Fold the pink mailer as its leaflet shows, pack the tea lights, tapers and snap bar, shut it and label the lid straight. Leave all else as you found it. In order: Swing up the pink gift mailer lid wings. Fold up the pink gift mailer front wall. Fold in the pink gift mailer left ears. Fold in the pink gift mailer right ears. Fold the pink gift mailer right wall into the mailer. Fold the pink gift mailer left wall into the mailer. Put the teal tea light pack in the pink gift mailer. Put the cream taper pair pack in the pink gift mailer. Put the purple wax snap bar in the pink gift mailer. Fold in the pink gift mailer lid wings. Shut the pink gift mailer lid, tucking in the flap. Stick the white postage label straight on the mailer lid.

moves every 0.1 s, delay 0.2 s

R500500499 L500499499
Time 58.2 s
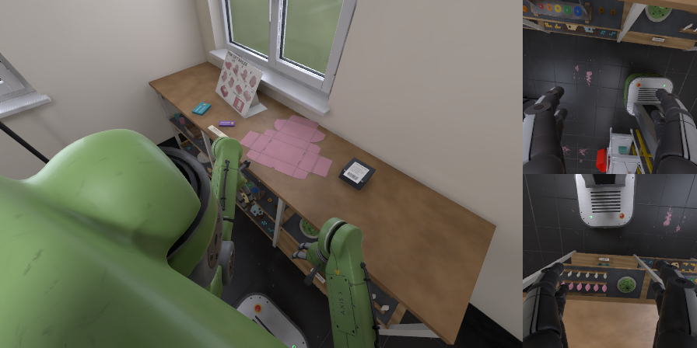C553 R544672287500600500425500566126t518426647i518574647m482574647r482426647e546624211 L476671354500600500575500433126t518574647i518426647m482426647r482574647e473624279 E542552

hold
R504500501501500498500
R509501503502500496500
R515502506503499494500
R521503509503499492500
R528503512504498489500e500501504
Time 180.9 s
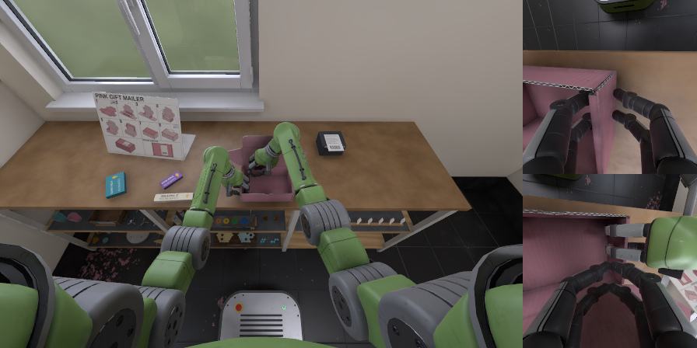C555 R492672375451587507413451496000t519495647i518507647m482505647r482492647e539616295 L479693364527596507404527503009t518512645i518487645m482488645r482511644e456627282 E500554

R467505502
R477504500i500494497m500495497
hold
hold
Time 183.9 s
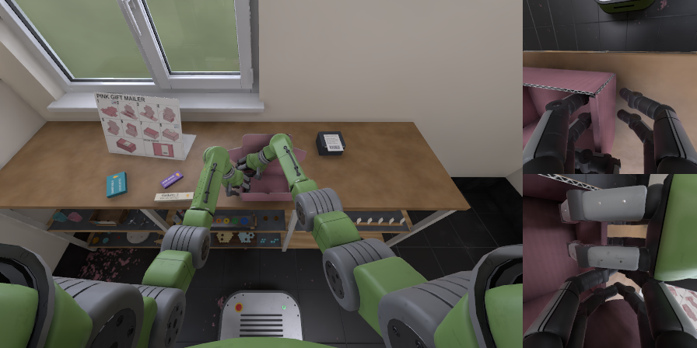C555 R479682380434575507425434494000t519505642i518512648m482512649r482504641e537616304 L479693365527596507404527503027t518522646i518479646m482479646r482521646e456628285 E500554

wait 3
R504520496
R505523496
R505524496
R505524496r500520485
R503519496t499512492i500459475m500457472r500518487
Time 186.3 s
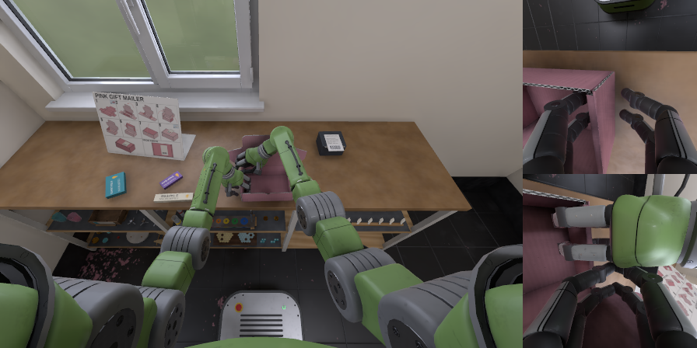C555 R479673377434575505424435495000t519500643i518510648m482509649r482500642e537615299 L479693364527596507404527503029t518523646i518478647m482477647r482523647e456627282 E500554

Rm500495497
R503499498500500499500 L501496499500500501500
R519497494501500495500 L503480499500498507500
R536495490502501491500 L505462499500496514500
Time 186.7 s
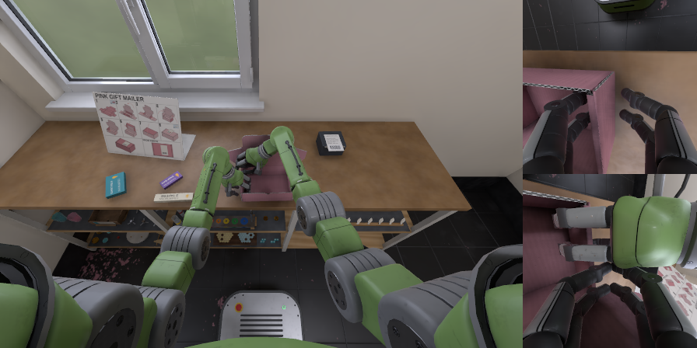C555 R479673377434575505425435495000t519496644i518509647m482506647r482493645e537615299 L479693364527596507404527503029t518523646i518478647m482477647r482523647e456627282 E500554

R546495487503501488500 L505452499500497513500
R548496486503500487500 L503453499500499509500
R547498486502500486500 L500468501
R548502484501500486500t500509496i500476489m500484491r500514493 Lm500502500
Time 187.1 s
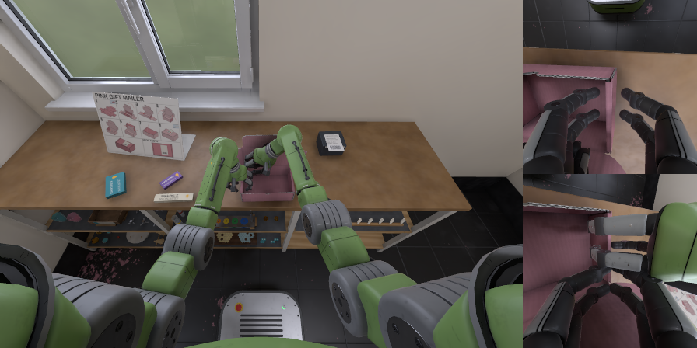C555 R491671375443582508418443495000t519497644i518510648m482506647r482493645e541618293 L481682363514599508401514500029t518523646i518478647m482477647r482523647e459624282 E500554

R550503483501499486500t500518490i500458477m500472481r500526484
R543495489503499488500t500518489i500468479m500470480r500527482
R528497492502499491500t500511493i500477487m500480488r500517490 L500499499
Rt500504497i500487494m500490494r500507496
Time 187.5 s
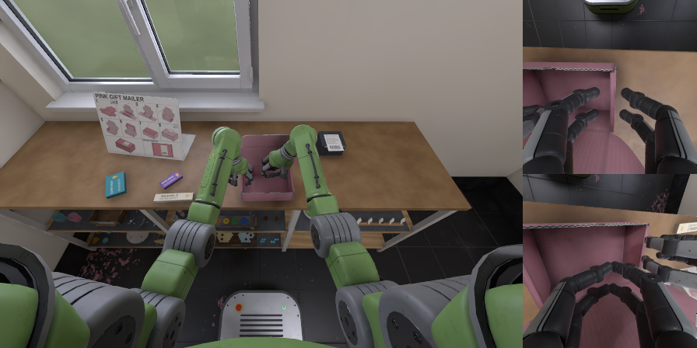C555 R511669370459590511409459494000t519498644i518508646m482504645r482494644e546620287 L480674364510599508400510500029t518523646i518478647m482477647r482523647e460621283 E500554

Rt500497501i500497499m500499500r500498501
Rt500497501i500498499m500500499r500498501
Rr500499500
Rt500493501i500503501m500505501r500492501
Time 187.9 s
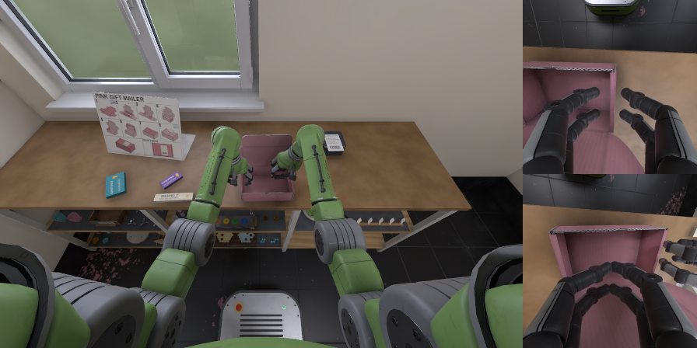C555 R518669369466593513406466493000t519496644i518508646m482505645r482493644e547620284 L480674364510599507401510500029t518523646i518478647m482477647r482523647e460620284 E500554

Rt500496501i500501501m500504502r500495501
R500499499t500497501i500499501m500502502r500496502
Rt500499501m500499501r500498501
Rt500500501i500497500m500498500r500500501
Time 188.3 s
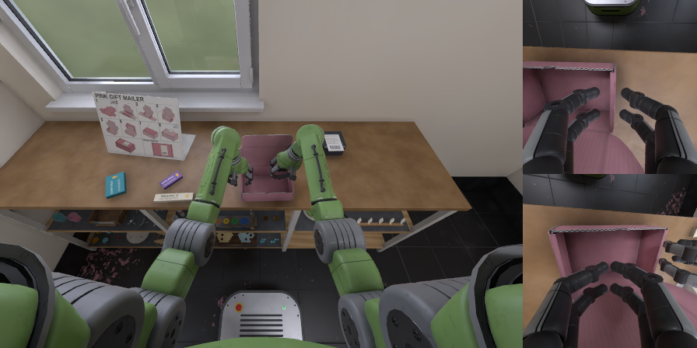C555 R518669369466593513406466493003t519490645i518509647m482508646r482487645e547620284 L480674364510599507401510499029t518523646i518478647m482477647r482523647e460620284 E500554

Rt500501500m500497499r500502500
Rt500502500i500498499
R504494491502498498500t500503500m500498500r500503500 L490496496500495500500t500506500i500494500m500494500r500506500
R512484475505495493500r500503500 L472489491499487501500t500511500i500488500m500488500r500511500
R519480460507491489500t500503500i500499500m500499500r500503500 L456486485498481501500t500515500i500484500m500484500r500516500e486501489
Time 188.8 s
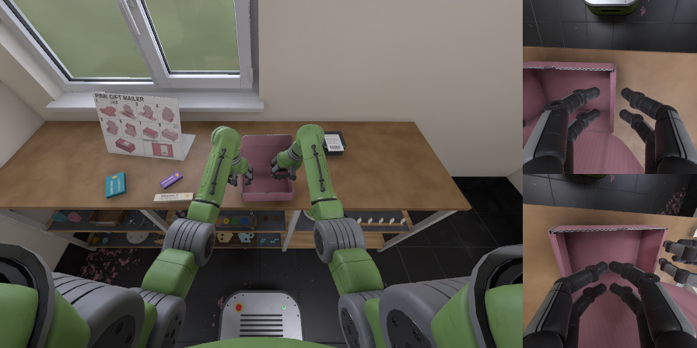C555 R518669369466593513406466493000t519491646i518506647m482506647r482487646e547620284 L480674364510599507401510499029t518523646i518478647m482477647r482523647e460620284 E500554

R524484451508489486500t500503500i500498500m500499500r500503500 L447491481497477502500t500517500i500482500m500482500r500517500
R526489448508488484500t500503500r500504501 L444497481497475502500t500517500i500482500m500482500r500518500
R527491447508488484500t500503500i500497499m500499500r500504500 L443500482497474502500t500517500i500482500m500482500r500518500
R527492449507487483500r500505500 L443499483498474502500t500516500i500482500m500482500r500518500
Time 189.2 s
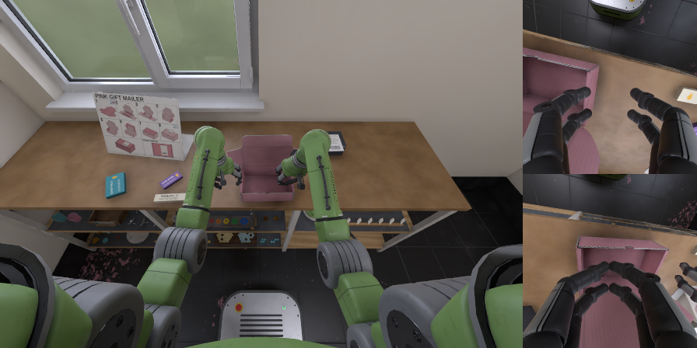C555 R525663355477595519404480480000t519493647i518507648m482505647r482490646e548623269 L465670359507599507403509476061t518539647i518462647m482462647r482539647e455621278 E500554

R528493449506487483500t500504498i500492496m500494497r500505497 L443500483498475503500t500515500i500482499m500482499r500518499
R522494459504490486500t500505498i500492497m500493497 L443499483498475503500t500518500i500482499m500482499r500518499
R512497478502495493500i500492497r500505498 L443499482499475503500t500510500i500487499m500487499
R503499494r500505498 L444499482499475503500t500506500i500493500
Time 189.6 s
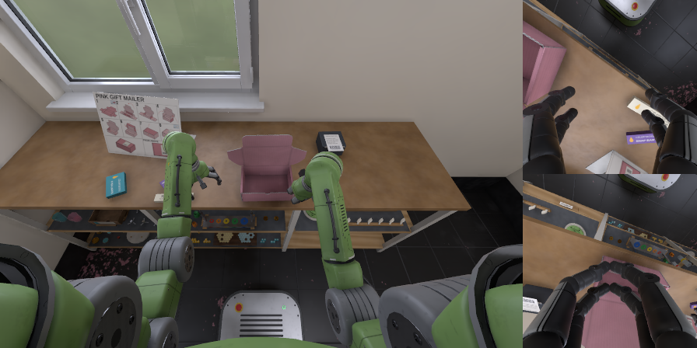C555 R537659335495596528407506463000t519494647i518507648m482506647r482493647e550627247 L441670352503600506419506442106t518561647i518439647m482439647r482561647e448621273 E500554

L444500483499475503500t500504499r500502500
Rt500504498i500493497 L444500484499474504500t500502500
L444499483500474504500
L444498482500475503500
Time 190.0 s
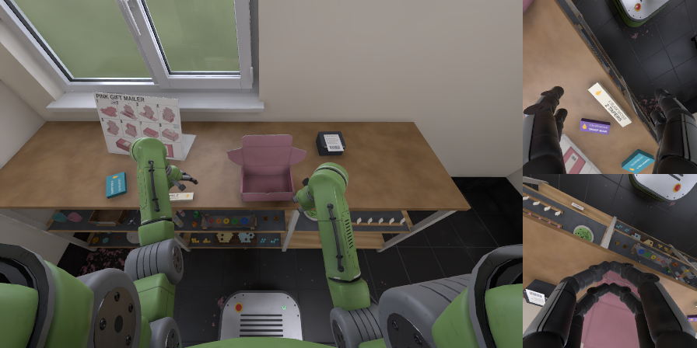C555 R540659330499596529410512459000t519494647i518506648m482505647r482492647e551628241 L417670346498600504445502417126t519573647i518425646m482426646r482574646e443620271 E500554

L444498481500475503500
Rt500503498i500494497r500505498 L443499481500475504500
L444499482500475504500
L444498483501475504500
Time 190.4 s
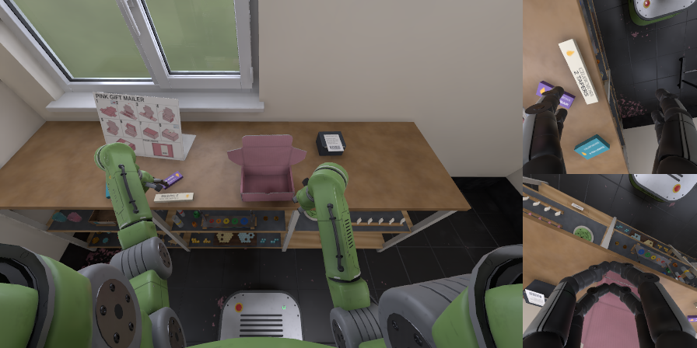C555 R540659330499596529410512459000t519494647i518506648m482505647r482492647e551628241 L394670338493600502478501402126t519574647i518426647m482426646r482574646e436619271 E500554

Rm500495498 L444498483501475504500
Rr500504498 L444498483502475505500
Rt500503498 L444498483502475505500
L457499486502480504500
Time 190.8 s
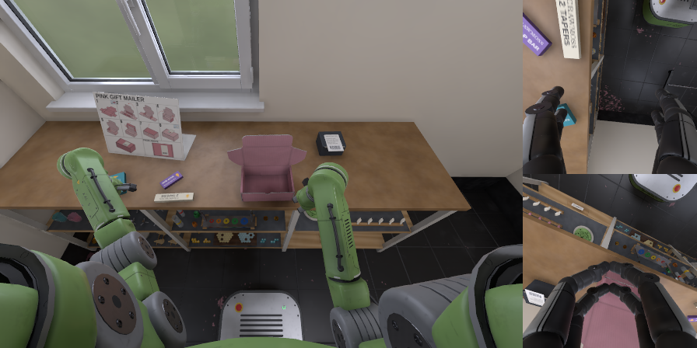C555 R540659330499596529410512459000t519494647i518506647m482505647r482492647e551628241 L370669331489599499514501401126t519574647i518426647m482426646r482574646e426616273 E500554

L479498493
Ri500495498 L496499498
hold
L502499500500500501500
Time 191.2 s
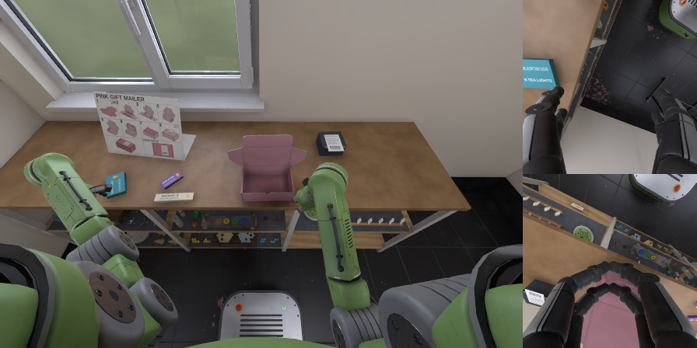C555 R540658330500596529410512459000t519493646i518506647m482505647r482492646e552628241 L353670326485599498540504409126t519574647i518426647m482426646r482574646e418614275 E500554

Ri500496498m500496498
L501499499
Rt500503499r500504498 B503502500
B512506500
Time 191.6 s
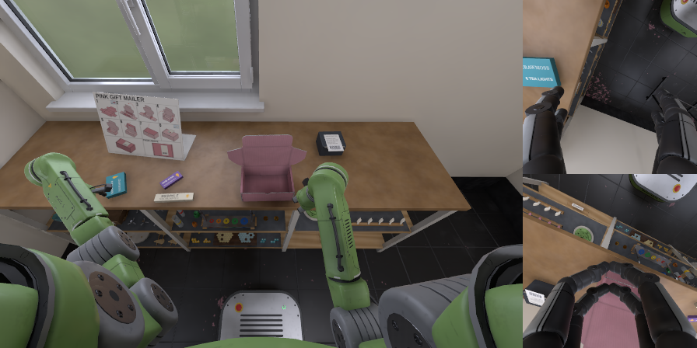C555 R540659330499596529410512459000t519493646i518506647m482505647r482492646e551628241 L352669326484599498540504409126t519574647i518426647m482426646r482574646e418614275 E500554

B524513500
Rm500496498 B536520500
Rt500502498 B545525500
B550527500
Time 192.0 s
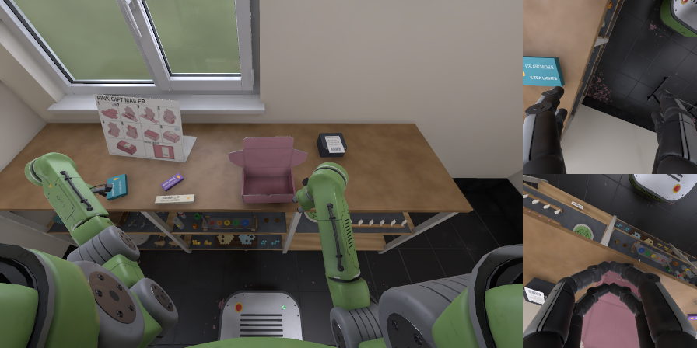C555 R539658331499596530410512459000t519493646i518506647m482505647r482492646e550628244 L352668327484599498540505409126t519574647i518426647m482426646r482574646e417614277 E500554

B551527500
B547525500
B539521500
Rr500503498 B529516500
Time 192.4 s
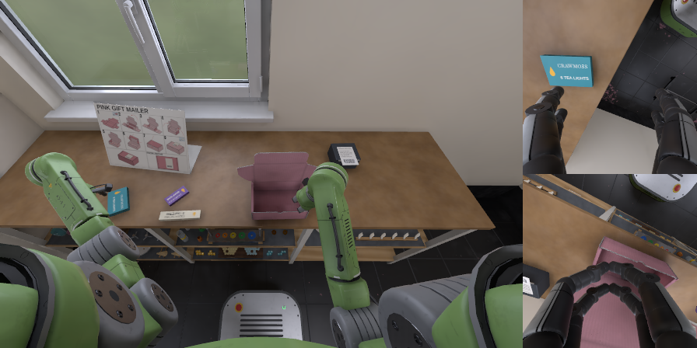C555 R540659330500596529410512459000t519493646i518506647m482505646r482492646e552627240 L353670326484599497540504409126t519574647i518426647m482426646r482574646e419614274 E500554

B516509500
hold
hold
hold
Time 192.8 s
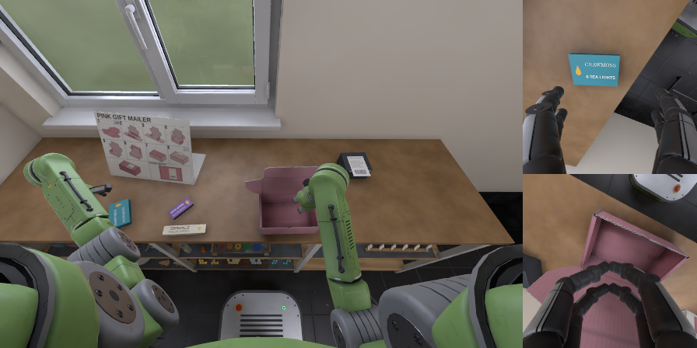C555 R541659328500596529410512459000t519493645i518506647m482505646r482492646e552627238 L353669325484599497540504409126t519574647i518426647m482426646r482574646e420614272 E500554

hold
hold
hold
Rm500497498
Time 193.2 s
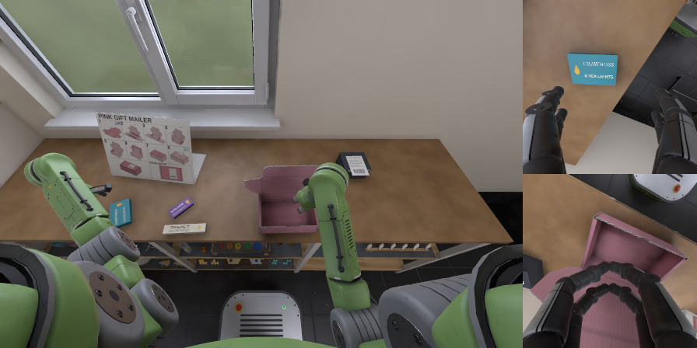C555 R540658330499596529410512459000t519493645i518506647m482504646r482492646e551628242 L352669326484599498540505409126t519574647i518426647m482426646r482574646e418614276 E500554

hold
hold
Ri500497498
L501500501
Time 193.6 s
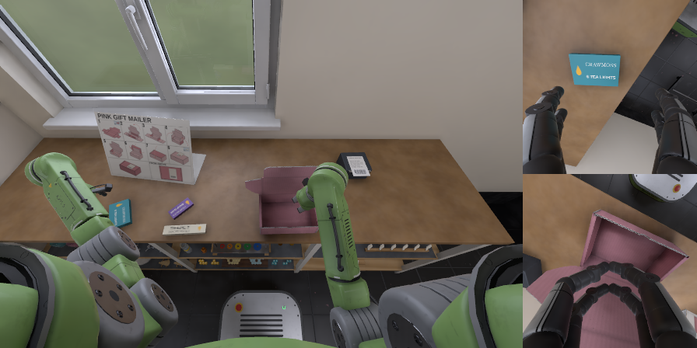C555 R540659330500596529410512459000t519493645i518506647m482505646r482492646e552627240 L353669326484599497540504409126t519574647i518426647m482426646r482574646e419614274 E500554

L500507511499500500500
L499514522497500500500
L499518527497500500500
L500517526498500501500
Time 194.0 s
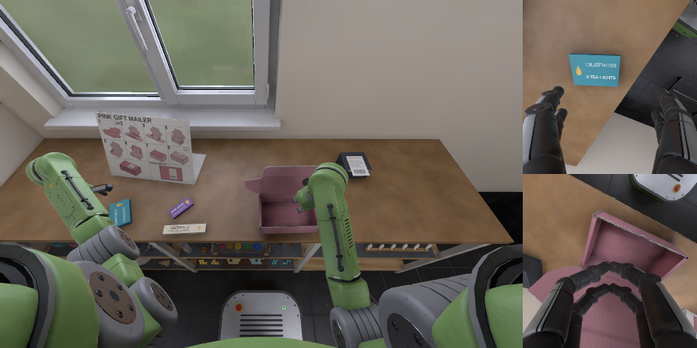C555 R540659330499596529410512459000t519493645i518506646m482505646r482492645e551628241 L352670328484599497540504409126t519574647i518426647m482426646r482574646e417614276 E500554

Rt500496501i500502501m500502501r500497501 L501510515499500501500
Rt500499501r500500501 L501502505
Rt500499501i500501501m500501501
Rt500501500r500502500
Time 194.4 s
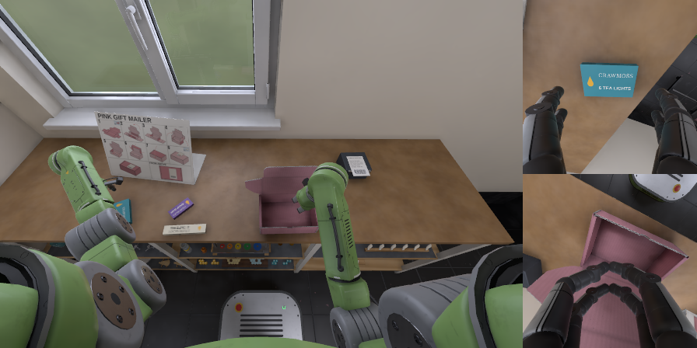C555 R540659330500596529410512459000t519492646i518506646m482505646r482491646e552627240 L352677337484598493540500409126t519574647i518426647m482426646r482574646e414611284 E500554

Rt500502500i500499500m500499500r500503500
Rt500503500i500498500r500504500
Rt500499500i500499499r500500499
Rt500508495i500485492m500485492r500514493 L501498500
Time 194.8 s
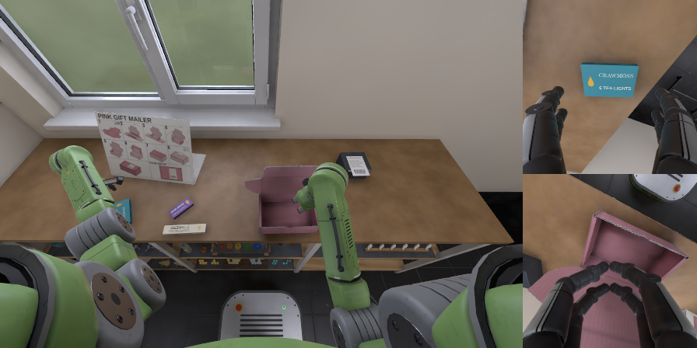C555 R540659330500596529410512459000t519492646i518507647m482507647r482492647e551628241 L352677338484598493540500409126t519574647i518426647m482426646r482574646e414611285 E500554

Rt500518490i500472483m500472483r500526484
Rt500520489i500471481m500470481r500529482
Rt500512494i500481490m500480489r500519490 L501499499
Rt500504498i500491496m500491496r500509496
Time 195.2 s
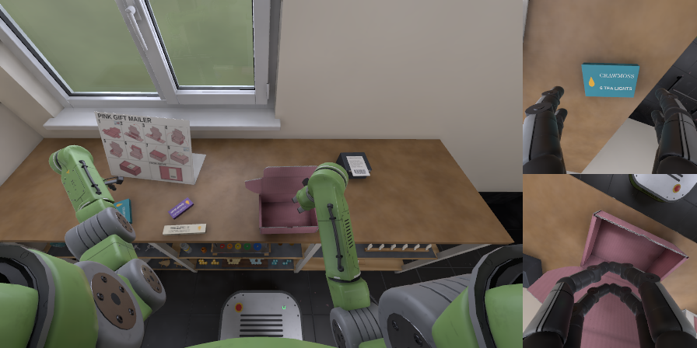C555 R540659330500596529410512459000t519494645i518504645m482504646r482494645e551628241 L352677338484598493540500409126t519574647i518426647m482426646r482574646e414611285 E500554

Rt500499500i500498499m500498499r500502499 L501505499
Rt500499499i500498499r500501499 L500515499
L500524499
Rm500497498 L500526499
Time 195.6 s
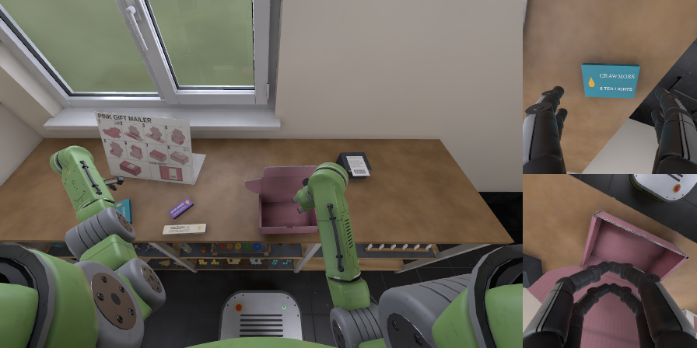C555 R540659330500596529410512459000t519492646i518505646m482505646r482493646e551627241 L352679338484598493540500409126t519574647i518426647m482426646r482574646e414611285 E500554

L500526499
L500526499
L501523499
Rt500502500 L501518499
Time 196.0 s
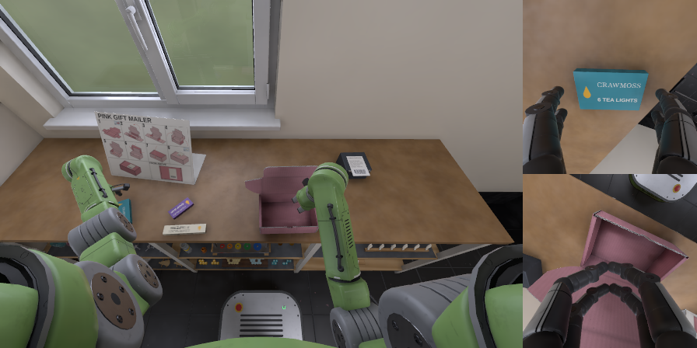C555 R540659330500596529410512459000t519491645i518505646m482505646r482492646e551628241 L351690338484598493540500409126t519574647i518426647m482426646r482574646e413614286 E500554

L501511500
Rr500503499
Ri500497499 L501500499
Rt500502499
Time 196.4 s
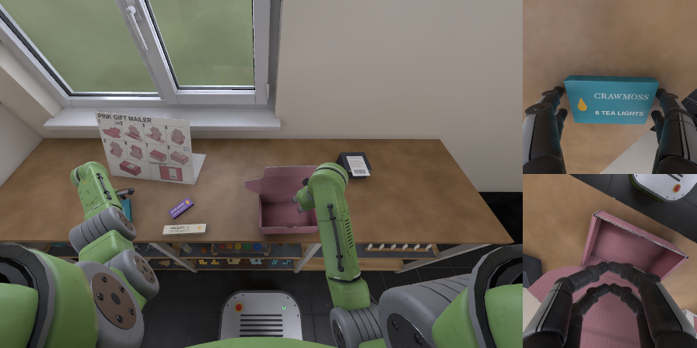C555 R540659330500596529410512459000t519491646i518505646m482505646r482492646e551628241 L351697338484598493540500409126t519574647i518426647m482426646r482574646e412615287 E500554

hold
hold
hold
L501498499
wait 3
Lt500495500i500506500m500507501r500494501
Lt500489500i500511500m500512501r500488501
Rm500496499 Lt500489500i500511500m500512500r500488500
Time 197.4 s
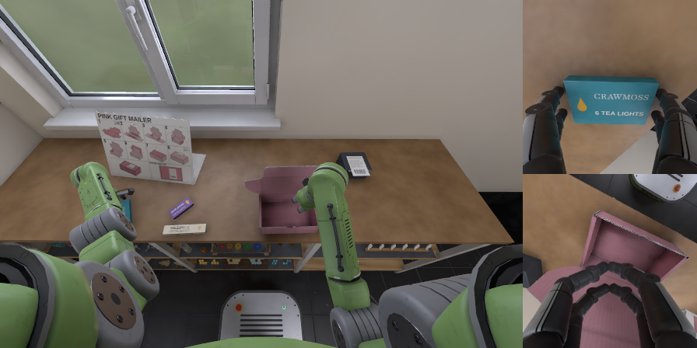C555 R540659330500596529410512459000t519491645i518505646m482505646r482492646e551628241 L351697338484598493540500409126t519574647i518426647m482426646r482574646e412615287 E500554

Lt500495500i500501500m500501500r500499500
Rt500503500 Lt500493503i500515504m500515504r500486504
Ri500496499 Lt500482505i500533505m500534505r500468505
Rt500503499 Lt500473504i500546502m500546502r500456502
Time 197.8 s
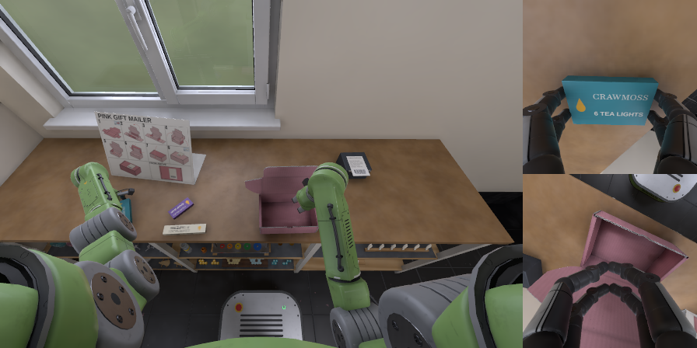C555 R540659330500596529410512459000t519491645i518505646m482505646r482492646e551628241 L351697338484598493540500409117t519566646i518433646m482433646r482566646e412615287 E500554

Lt500472503i500543501m500544501
Ri500496498 Li500542501m500543501
Rt500502499r500504499
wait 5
L501500498
hold
hold
L512480501500504500500
L526462504500509499500
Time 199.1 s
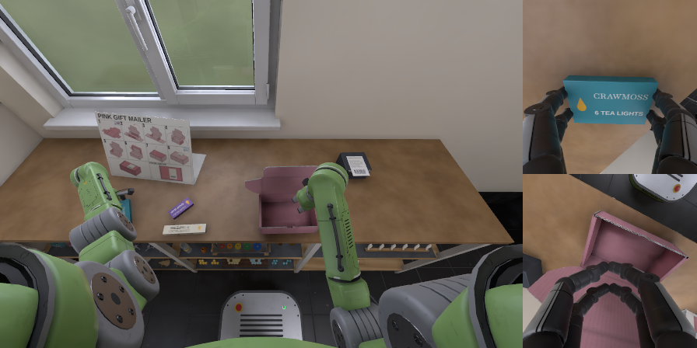C555 R540659330500596529410512459000t519492646i518505646m482505646r482492646e551628241 L351697338484598493540500409114t519566648i518436648m482436648r482565648e412615287 E500554

L543462509501514499500
L556476511501519498500
L563486513500521498500
L564489514500522498500
